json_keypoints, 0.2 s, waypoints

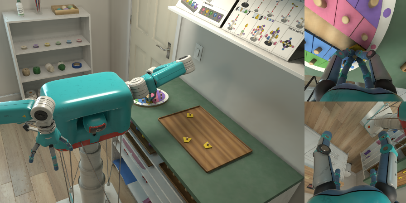R 341 -245 323, 0 0 -100, 0 100 0, 126, tips 0 -73 123, 72 0 123, 0 72 123, -72 0 123. L -197 499 38, -1 0 -100, 49 87 -1, 6, tips 0 9 123, 10 0 122, 0 -10 122, -10 0 123. Base. Camera 1119 -318 1094, -69 44 -57, 48 87 9
{"right": {"points": [340.9, -245.2, 442.7, 341.0, -317.9, 322.4, 340.6, -171.8, 322.9], "thumb": [0.0, -72.6, 123.2], "index": [72.4, 0.0, 123.3], "middle": [0.0, 72.4, 123.3], "ring": [-72.4, 0.0, 123.3]}, "left": {"points": [-195.6, 499.2, 158.4, -190.6, 510.4, 38.3, -203.6, 487.4, 38.5], "thumb": [0.0, 9.4, 122.6], "index": [10.2, 0.0, 122.5], "middle": [0.0, -10.3, 122.5], "ring": [-9.5, 0.0, 122.9]}, "base": [0.0, 0.0, 0.000]}

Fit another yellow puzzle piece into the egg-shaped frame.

{"right": {"points": [340.8, -245.2, 442.6, 341.1, -317.8, 322.4, 340.7, -171.7, 322.9], "index": [72.3, 0.0, 123.3], "middle": [0.0, 72.3, 123.3], "ring": [-72.3, 0.0, 123.3]}, "left": {"points": [-195.4, 499.2, 156.6, -192.0, 507.6, 36.5, -201.8, 490.2, 36.6], "thumb": [0.0, -1.2, 116.3], "index": [-6.3, 0.0, 112.3], "middle": [0.0, 6.1, 112.4], "ring": [8.1, 0.0, 111.9]}}
